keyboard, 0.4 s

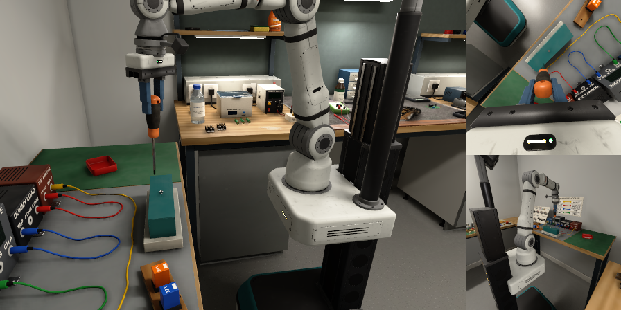R -185 191 725, -4 100 -2, -47 -4 -88, 31. Base. Camera 481, 1 39 92, 100 -2 0

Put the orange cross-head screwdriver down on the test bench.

> a37 r3 w96 k5 e32 j4 x10
